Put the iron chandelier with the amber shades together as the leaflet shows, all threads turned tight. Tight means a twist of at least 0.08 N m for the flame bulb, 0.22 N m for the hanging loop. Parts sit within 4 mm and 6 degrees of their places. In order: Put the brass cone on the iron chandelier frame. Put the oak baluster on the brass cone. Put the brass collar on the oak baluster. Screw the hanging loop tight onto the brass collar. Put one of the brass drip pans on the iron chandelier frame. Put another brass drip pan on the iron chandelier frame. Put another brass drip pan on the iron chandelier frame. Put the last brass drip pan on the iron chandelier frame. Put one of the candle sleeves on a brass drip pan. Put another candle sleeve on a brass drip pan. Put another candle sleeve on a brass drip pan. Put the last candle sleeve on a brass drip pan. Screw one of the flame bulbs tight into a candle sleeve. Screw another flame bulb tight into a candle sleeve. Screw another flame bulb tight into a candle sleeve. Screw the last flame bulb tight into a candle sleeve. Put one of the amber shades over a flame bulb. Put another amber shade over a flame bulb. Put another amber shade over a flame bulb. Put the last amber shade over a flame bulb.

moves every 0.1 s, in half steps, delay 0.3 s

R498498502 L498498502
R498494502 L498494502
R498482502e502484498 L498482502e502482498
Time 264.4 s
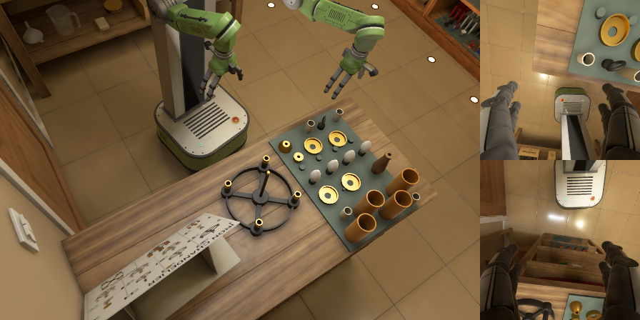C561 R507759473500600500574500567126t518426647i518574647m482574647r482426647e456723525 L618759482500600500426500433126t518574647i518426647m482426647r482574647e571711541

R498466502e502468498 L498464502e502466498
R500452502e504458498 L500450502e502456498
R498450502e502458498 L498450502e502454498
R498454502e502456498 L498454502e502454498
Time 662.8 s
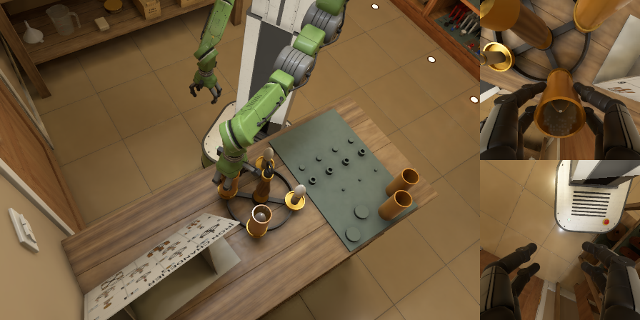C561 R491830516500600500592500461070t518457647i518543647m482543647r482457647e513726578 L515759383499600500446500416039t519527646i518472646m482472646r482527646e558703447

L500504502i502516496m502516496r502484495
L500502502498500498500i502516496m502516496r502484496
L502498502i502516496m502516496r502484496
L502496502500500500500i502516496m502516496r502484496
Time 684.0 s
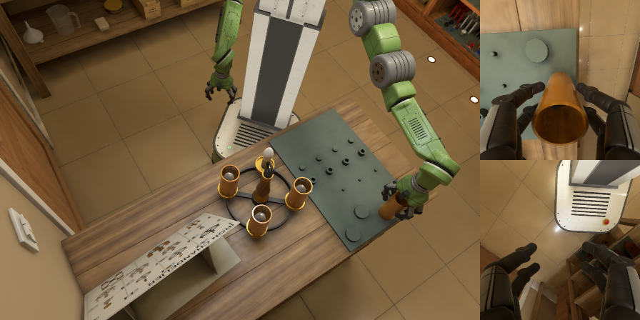C561 R508830514499600500597501478070t518457647i518543647m482543647r482457647e518725579 L650769369500600500546500411048t519532646i518469646m482468646r482531646e627694442

Lt500497500i500507499m500506499r500492499
Lt500492498i500513497m500513497r500485497
Lt500488497i500517495m500517495r500482495
Li500517495
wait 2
L498494504
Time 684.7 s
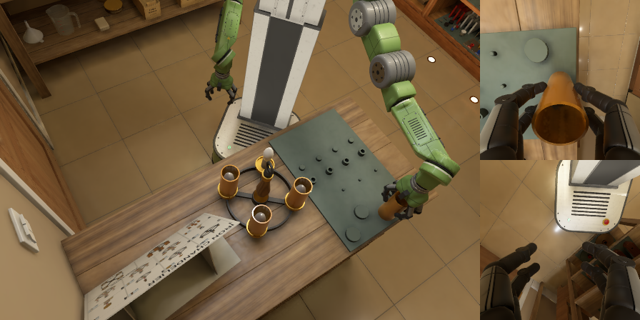C561 R508830514499600500597501478070t518457647i518543647m482543647r482457647e518725579 L650769369500600500546500411039t519528646i518473646m482472646r482528646e627694442

hold
L498496502
hold
hold
L498472502
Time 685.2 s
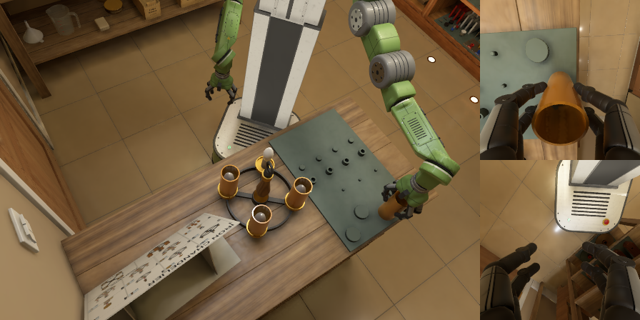C561 R508830514499600500597501478070t518457647i518543647m482543647r482457647e518725579 L649769369500600500546500411039t519528646i518473646m482472646r482528646e626695442

L492446504
L470430515500498500500
L445424525500494500500
L423428532502490500500
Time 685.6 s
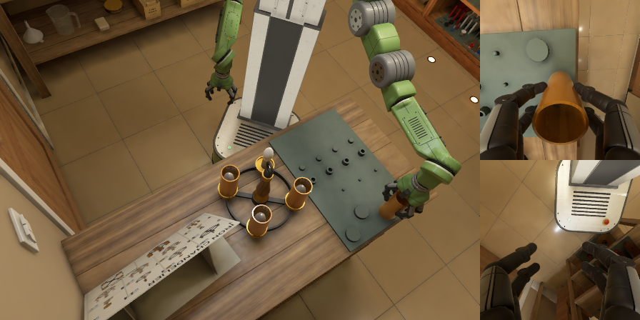C561 R508830514499600500597501478070t518457647i518543647m482543647r482457647e518725579 L649765369500600500546500411039t519528646i518473646m482473646r482528646e626694442

Re500502500 L413438534502488500500e459496531
L407448536502486500500
L405452536502486502500
L405456536502486502500
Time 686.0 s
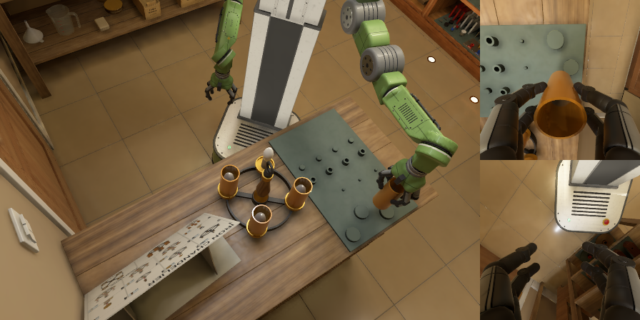C561 R508830515499600500597501478070t518457647i518543647m482543647r482457647e518725579 L637751374500600499551499414039t519528646i518473646m482473646r482528646e620695448

L403458538502486502500
L403460538502486500500
L401460539504486500500
Re500502500 L401460539502484502500e463476523
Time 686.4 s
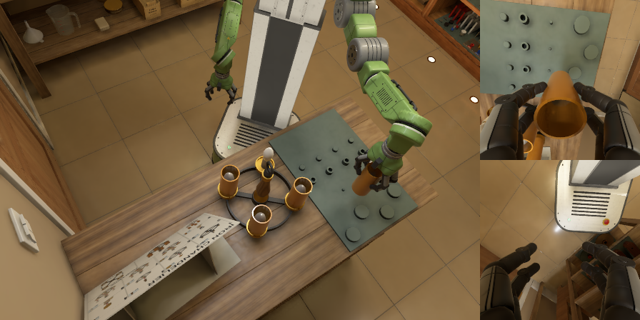C561 R508830514499600500597501478070t518457647i518543647m482543647r482457647e518726579 L619742380500600499558499419039t519528646i518473646m482473646r482528646e611695456

Re500502502 L401462539502484502500e465466527
L401466541502486502500e465468521
Re500498498 L401466541502486500500e464476519
L401468539502484500500e464484513
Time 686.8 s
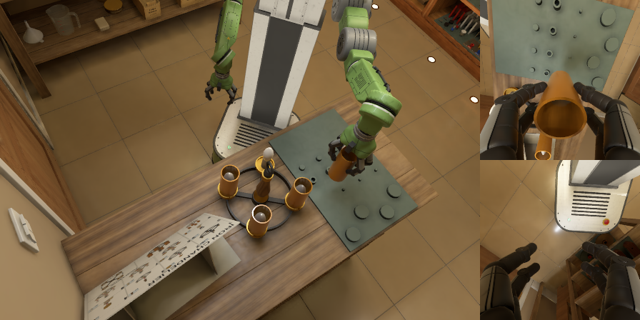C561 R508830514499600500597501478070t518457647i518543647m482543647r482457647e518726579 L596733388500600499568499427039t519528646i518473646m482473646r482528646e603693462

L399474539502484502500e464488509
L399478539500486502500e462492509
L399484541500486500500e462496509
L403500540502486500500e462504509
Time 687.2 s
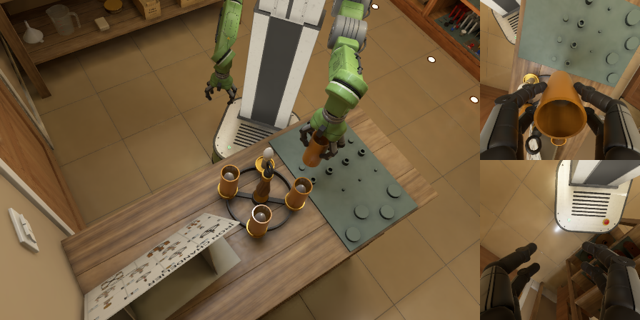C561 R508830515499600500597501478070t518457647i518543647m482543647r482457647e518726579 L575726396501600500576499435039t519528646i518473646m482473646r482528646e595688466

L411514538502486502500e466506511
L437530526e478512511
Re500500500 L466536515500496502500e490520508
L488524506e498516506
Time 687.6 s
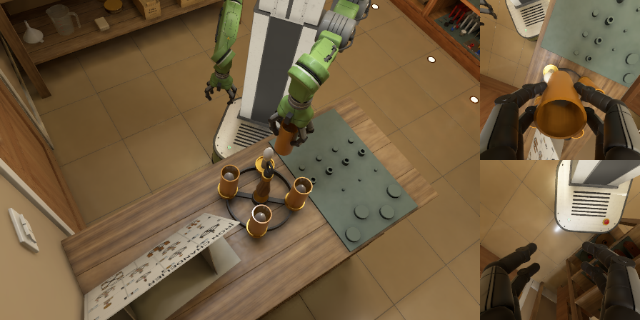C561 R508830514499600500597500478070t518457647i518543647m482543647r482457647e518726579 L555724403501600500582499442039t519528646i518473646m482473646r482528646e587688468

L500508504
hold
hold
hold
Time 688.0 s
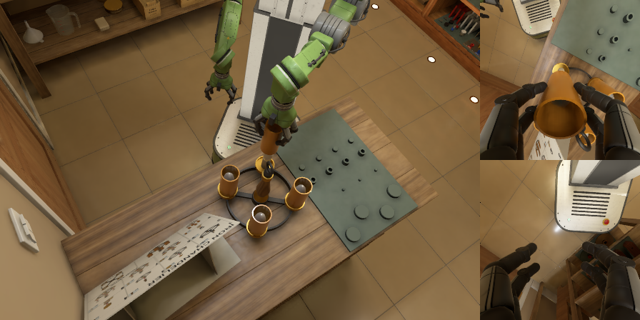C561 R507830514500600500597500478070t518457647i518543647m482543647r482457647e518726579 L546731407500600500584500446039t519528646i518473646m482473646r482528646e583690470

hold
L502498500
hold
Lt499490498i501516496m501514497r501484496
Li501516496m501514497r501484496
